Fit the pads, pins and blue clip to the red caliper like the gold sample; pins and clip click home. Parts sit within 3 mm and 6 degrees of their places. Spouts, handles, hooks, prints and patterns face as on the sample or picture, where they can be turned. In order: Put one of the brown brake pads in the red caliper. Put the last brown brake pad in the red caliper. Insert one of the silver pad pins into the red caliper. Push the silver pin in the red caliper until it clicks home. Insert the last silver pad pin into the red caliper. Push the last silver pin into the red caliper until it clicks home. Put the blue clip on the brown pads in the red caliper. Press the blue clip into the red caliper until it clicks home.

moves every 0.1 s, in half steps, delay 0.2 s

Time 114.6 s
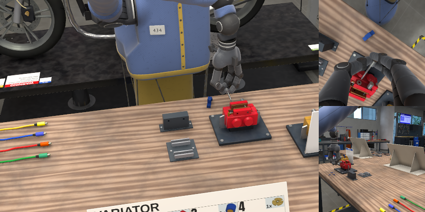C536 R551732592499600500581500559000t500489676i515503675m485517678e447611585

hold
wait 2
R502498501
R503498499
R503498493
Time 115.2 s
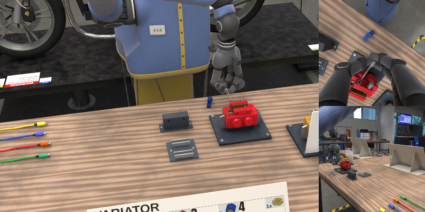C536 R551732592500600500581500559000t500489676i515503675m485517678e447611585

R503498488500498500500
R502498486
R504498486
R504498484
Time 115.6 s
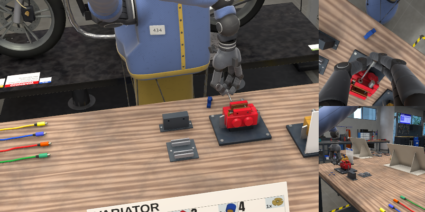C536 R551732589500600500580500560000t500489676i515503675m485517678e447611585

R505498483500498500500
R506498481
R506496481500498500500
R504498486
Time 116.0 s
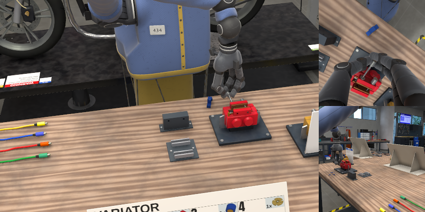C536 R551732586500600500580500560000t500489676i515503675m485517678e447612584

R502498494
R503498499
Rt500507498m500486495
hold
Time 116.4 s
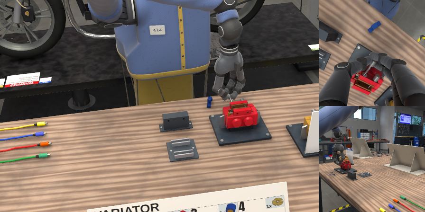C536 R552732583500600500579500561000t500489676i515503675m485517678e447613584

hold
R502498501t500506498m500490496
Rt500502499i500499500m500496499
R503498499t500499500i500501500m500501500
